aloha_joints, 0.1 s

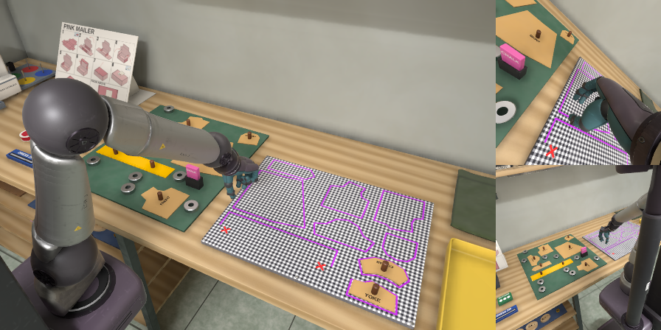R joints 81 21 60 119 -10 16 -18, 467 -153 81, -1 -1 -100, 100 -2 -1, 31, tips 15 24 124, 24 70 125, 6 70 125, -10 40 66, -21 39 59. Torso joints 563. Base. Camera -182 -523 746, 70 36 -61, 45 -89 -1
[1.415, 0.371, 1.047, 2.083, -0.183, 0.277, -0.316, 0.32, 0.015, 0.024, 0.124, 0.024, 0.070, 0.125, 0.006, 0.070, 0.125, -0.010, 0.040, 0.066, -0.021, 0.039, 0.059, 0.563, 0.000, 0.000, 0.000]

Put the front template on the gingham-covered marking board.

[1.572, 0.434, 1.374, 2.179, -0.161, 0.334, -0.516, 0.33, 0.015, 0.023, 0.124, 0.024, 0.070, 0.125, 0.006, 0.070, 0.125, -0.010, 0.040, 0.065, -0.021, 0.039, 0.060, 0.563, 0.000, 0.000, 0.000]
